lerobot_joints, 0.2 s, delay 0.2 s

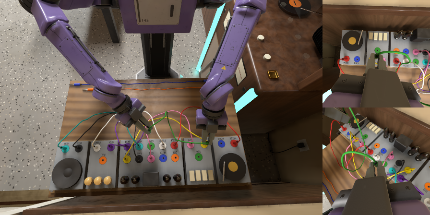R joints 127 26 42 90 -26 -26 -21, 635 -51 183, 43 56 -71, 79 -61 0, 11. L joints 137 8 23 81 -39 -41 44, 686 169 195, 54 3 -84, -11 -99 -11, 12. Torso joints 696. Base. Camera 798 -11 802, -37 2 -93, 3 100 2
{"right_j1.pos": 127.1, "right_j2.pos": 26.0, "right_j3.pos": 41.7, "right_j4.pos": 90.2, "right_j5.pos": -26.0, "right_j6.pos": -25.8, "right_j7.pos": -20.7, "right_grip.pos": 12, "left_j1.pos": 136.8, "left_j2.pos": 8.0, "left_j3.pos": 22.8, "left_j4.pos": 80.8, "left_j5.pos": -38.8, "left_j6.pos": -40.7, "left_j7.pos": 43.8, "left_grip.pos": 12, "t1.pos": 696.3, "forward.pos": 0.0, "left.pos": 0.0, "turn_left.pos": 0.0}

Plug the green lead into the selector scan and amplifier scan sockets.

{"right_j1.pos": 119.5, "right_j2.pos": 18.6, "right_j3.pos": 37.2, "right_j4.pos": 83.4, "right_j5.pos": -28.4, "right_j6.pos": -15.1, "right_j7.pos": -18.8, "right_grip.pos": 0, "left_j1.pos": 128.0, "left_j2.pos": -1.0, "left_j3.pos": 11.9, "left_j4.pos": 77.8, "left_j5.pos": -46.8, "left_j6.pos": -18.2, "left_j7.pos": 56.1, "left_grip.pos": 0, "t1.pos": 696.7, "forward.pos": 0.0, "left.pos": 0.0, "turn_left.pos": 0.0}
